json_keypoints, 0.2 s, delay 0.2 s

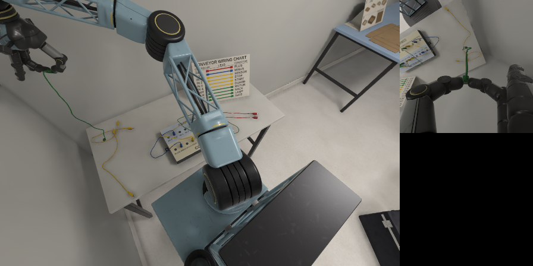R 753 282 561, 0 3 -100, 58 81 2, 7, tips 0 -18 157, 30 102 174, 0 13 160, -30 94 176. Base. Head -37 58. Camera -5 162 974, 43 -32 -85, -60 -80 0
{"arm": {"points": [753.2, 278.8, 681.4, 745.2, 270.8, 561.2, 761.1, 293.1, 561.7], "thumb": [0.0, -18.2, 156.7], "index": [30.3, 102.0, 174.0], "middle": [0.0, 12.5, 160.2], "ring": [-30.3, 94.1, 176.3]}, "base": [0.0, 0.0, 0.000], "head": [-0.646, 1.009]}

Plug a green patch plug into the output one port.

{"arm": {"points": [753.2, 278.7, 681.5, 747.3, 273.8, 561.3, 758.9, 290.1, 561.8], "thumb": [0.0, -12.7, 154.2], "index": [30.3, 107.4, 170.3], "middle": [0.0, 2.9, 154.6], "ring": [-30.3, 93.7, 176.3]}}
